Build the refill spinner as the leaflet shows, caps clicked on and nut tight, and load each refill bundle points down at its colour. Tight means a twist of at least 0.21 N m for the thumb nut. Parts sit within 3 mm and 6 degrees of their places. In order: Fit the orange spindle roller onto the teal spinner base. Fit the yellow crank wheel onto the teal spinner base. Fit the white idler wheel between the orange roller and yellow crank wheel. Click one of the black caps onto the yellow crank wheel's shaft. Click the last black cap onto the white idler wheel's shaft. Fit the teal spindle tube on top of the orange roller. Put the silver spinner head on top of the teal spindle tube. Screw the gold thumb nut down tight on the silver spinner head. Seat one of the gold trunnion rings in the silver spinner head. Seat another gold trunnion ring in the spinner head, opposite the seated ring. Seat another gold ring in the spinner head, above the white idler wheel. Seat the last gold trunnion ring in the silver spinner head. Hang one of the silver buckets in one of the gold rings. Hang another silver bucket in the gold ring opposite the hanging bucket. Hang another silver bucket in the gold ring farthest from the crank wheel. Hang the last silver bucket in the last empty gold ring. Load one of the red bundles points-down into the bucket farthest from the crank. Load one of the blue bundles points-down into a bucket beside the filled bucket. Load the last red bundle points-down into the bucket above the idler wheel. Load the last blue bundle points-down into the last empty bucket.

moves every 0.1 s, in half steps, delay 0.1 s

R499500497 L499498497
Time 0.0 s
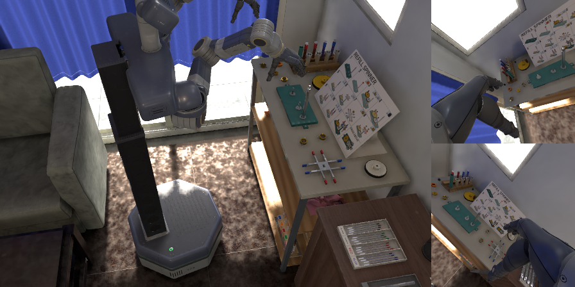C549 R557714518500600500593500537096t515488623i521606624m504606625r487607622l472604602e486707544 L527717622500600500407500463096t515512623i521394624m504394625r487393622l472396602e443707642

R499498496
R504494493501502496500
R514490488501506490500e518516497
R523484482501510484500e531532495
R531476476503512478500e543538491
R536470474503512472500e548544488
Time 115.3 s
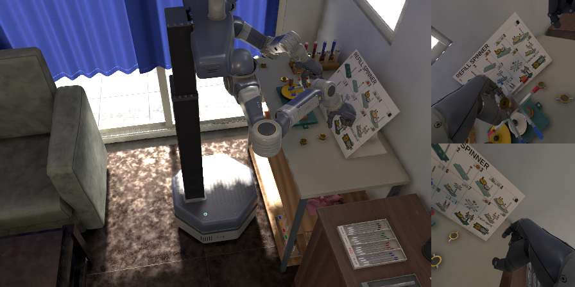C549 R615762501500600500599500515034t515513624i516580626m507544574r490541565l479539559e533714441 L597764563500600500400500503013t515473624i515434625m507455563r490457556l478458551e561759626

hold
hold
L499500504500532500500
L499500504500564500500
L497500503500576500500
L497500501500572500500
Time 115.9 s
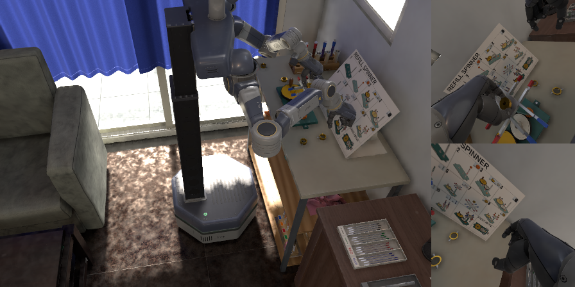C549 R614762501500600500599500515034t515513624i516580626m507544574r490541565l479539559e533714441 L597764563500600500406500533014t516473624i515435625m507455563r490457556l478458551e559760631

L499500502498544499500
hold
hold
Lt499479494i504520493m500500499
Lt499484496i503515496
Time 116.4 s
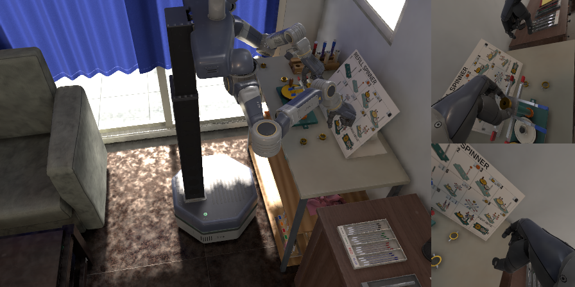C549 R614762501500600500599500515034t515513624i516580626m507544574r490541565l479539559e533714441 L597764563500600500418500557014t516473624i515435625m507455563r490457556l478458551e556761636

L496498505500496500500t500495499i501505499m499500500e503496505
L494498506500492500500t501501500i499499500m500500501
L491500508500490500500t501502500i499498500
L487500508500490500500t500504500i499498500
L482498509500490500500t500505500i500498500
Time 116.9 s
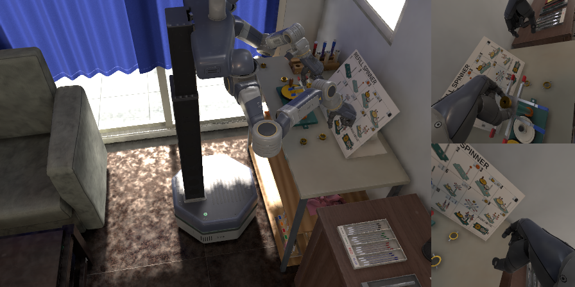C549 R615762501500600500599500515034t515513624i516580626m507544574r490541565l479539559e533714441 L596764564500600499414500552017t517475625i515430626m507455563r490457556l478458551e557761637

L480498508502490501500t499506500i500497499m500501505r500502504l500502504
L472500503502490501500t499504500i501499499m500500506r500501504l500501503
L465500497500490500500i501503499m500500506r500502507l501502506
L461500496500490500500i501509499m499500506l501501503
L462500500502490501500i501514499r500500503l500500503
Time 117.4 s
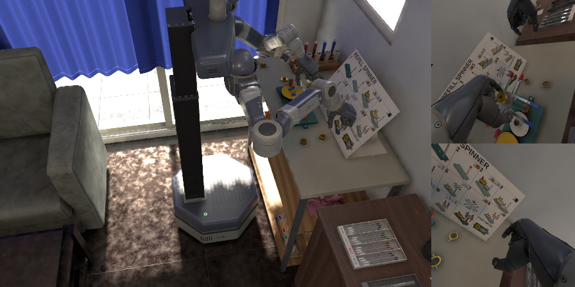C549 R615763501500600500599500515034t515513624i516580626m507544574r490541565l479539559e533714441 L592764564500600499410501544031t516481625i514414626m507456569r490459560l478460554e556762635

L468500507502490501500i501520499r500500502l500500502
L480500517500488500500i500523498m500500501r500500502
L496500524499488502500i499518498
L510500522499488502500i499508498r500500502l500500501
L518500514502488501500i499497501m500500501r500500501
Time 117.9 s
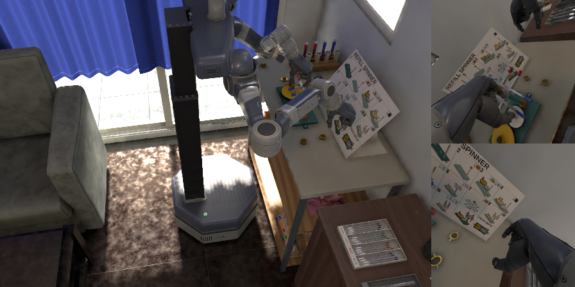C549 R614762502500600500599500515034t515513624i516580626m507544574r490541565l479539559e533714441 L586764566500600499406500534021t515481625i516435624m506456574r490460565l478461558e555764634

L524500510502490501500i499492502
L528500505500490500500i498487503l501500501
L531500502499488497500i497482504
L527502494499490497500i497476504
L519504481500490500500i497473504e512488489
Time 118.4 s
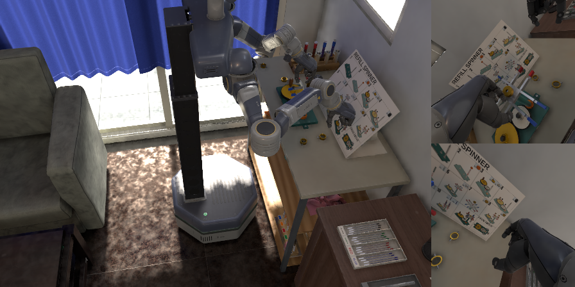C549 R614762502500600500599500515034t515513624i516580626m507544574r490541565l479539559e533714441 L592763569500600500403500525017t515481625i516443622m506456574r490460566l479461560e556763634

L503502472500490500500i499479501
L487498475500490500500i500497500
L475498479500490500500i501507500
L469498484500490500500i501510500
L468498488500494500500i501510500
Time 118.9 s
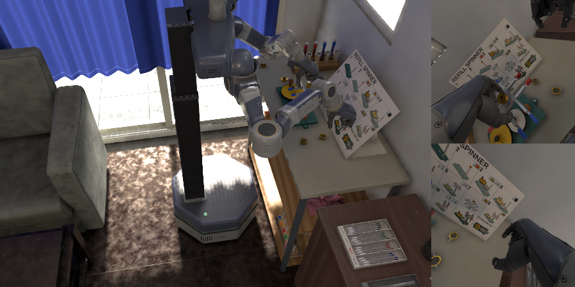C549 R614762501500600500599500515034t515513624i516580626m507544574r490541565l479539559e533714441 L592764562500600500401500514031t515481625i514415626m506456575r490460566l479461560e559761629

L466500493500496500500i502515499
L468500502i501519499
L474500515i500521498
L490500526i499516498
L506500527i499505499
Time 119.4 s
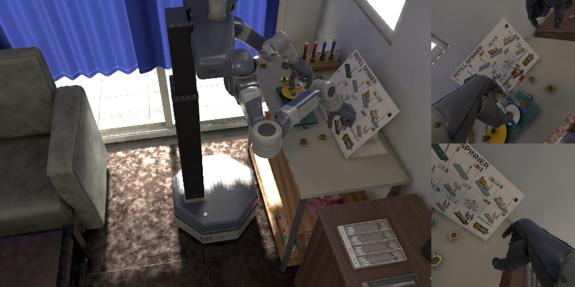C549 R614762501500600500599500515034t515513624i516580626m507544574r490541565l479539559e533714441 L586764562500600500401500511023t515481625i516431625m506456574r490460566l479461560e559762626

L518500523i499496501
L525500519i499490502
L531500516i498485502
L532502510i497479503
L531502502i497474504
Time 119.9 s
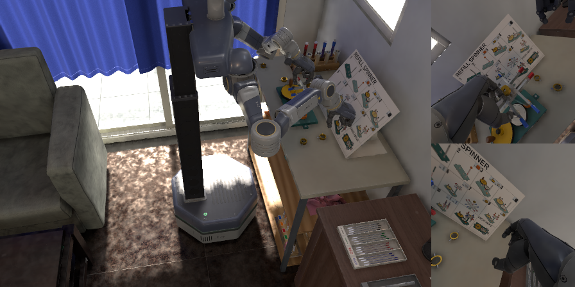C549 R614762501500600500599500515034t515513624i516580626m507544574r490541565l479539559e533714441 L589764567500600500401500512016t515481625i517443622m506456574r490460566l479461560e557762630

L525504489i497470504
L510504474i498473502
L494500473i500495500e511490487
L478496478i501508500
L469498486i501512500
